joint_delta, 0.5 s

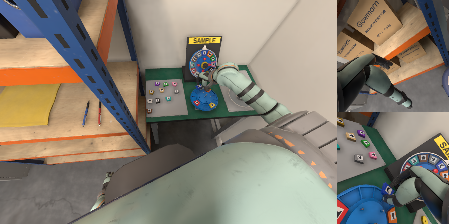R joints -3 52 0 117 59 -75 46, 409 -388 372, 0 1 -100, 100 -2 0, 11, tips 13 22 104, 13 54 106, 6 38 52. L joints -29 16 -20 88 -19 -20 45, 177 243 81, 0 0 -100, -100 0 0, 81, tips 13 10 103, 18 -89 104, 3 -90 105. Torso joints 270. Base. Camera 100 -30 903, 39 -22 -89, -42 -91 4

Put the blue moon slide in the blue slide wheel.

R503433506469380435659489t501512497i501489496m500500500 L500500500499499501500500t500500500i500500500m500500500 B500500500
